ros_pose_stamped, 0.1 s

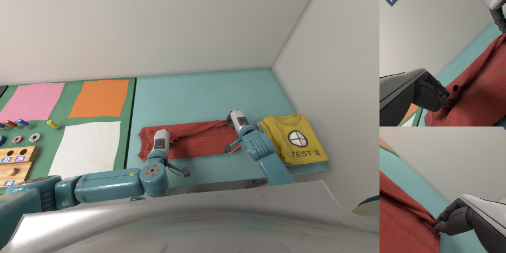R 441 -219 32, 41 0 -91, 91 -1 41, 0, tips 16 40 125, 22 54 127, 4 48 125. L 378 63 41, 41 0 -91, -91 0 -41, 0, tips 15 -38 125, 22 -51 126, 4 -49 124. Base. Head -6 60. Camera 124 -7 578, 50 -5 -87, -10 -99 0
right_pose: {position: {x: 0.4412, y: -0.2190, z: 0.0316}, orientation: {x: 0.695, y: 0.688, z: 0.149, w: 0.146}}
right_gripper: {position: 0.0000}
right_thumb: {thumb_x: 0.0161, thumb_y: 0.0403, thumb_z: 0.1252}
right_index: {index_x: 0.0219, index_y: 0.0535, index_z: 0.1265}
right_middle: {middle_x: 0.0042, middle_y: 0.0483, middle_z: 0.1245}
left_pose: {position: {x: 0.3783, y: 0.0625, z: 0.0408}, orientation: {x: -0.691, y: 0.692, z: -0.147, w: 0.149}}
left_gripper: {position: 0.0000}
left_thumb: {thumb_x: 0.0148, thumb_y: -0.0381, thumb_z: 0.1246}
left_index: {index_x: 0.0216, index_y: -0.0511, index_z: 0.1259}
left_middle: {middle_x: 0.0038, middle_y: -0.0490, middle_z: 0.1242}
base: {forward: 0.0000, left: 0.0000, turn_left: 0.000}
head: {pan: -0.103, tilt: 1.046}

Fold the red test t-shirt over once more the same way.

right_pose: {position: {x: 0.4394, y: -0.2187, z: 0.0298}, orientation: {x: 0.694, y: 0.687, z: 0.153, w: 0.149}}
right_thumb: {thumb_x: 0.0203, thumb_y: 0.0827, thumb_z: 0.1016}
right_index: {index_x: 0.0182, index_y: 0.0240, index_z: 0.1101}
right_middle: {middle_x: 0.0047, middle_y: 0.0368, middle_z: 0.1171}
left_pose: {position: {x: 0.3722, y: 0.0623, z: 0.0340}, orientation: {x: -0.690, y: 0.692, z: -0.147, w: 0.150}}
left_thumb: {thumb_x: 0.0203, thumb_y: -0.0778, thumb_z: 0.1020}
left_index: {index_x: 0.0179, index_y: -0.0240, index_z: 0.1108}
left_middle: {middle_x: 0.0051, middle_y: -0.0383, middle_z: 0.1180}
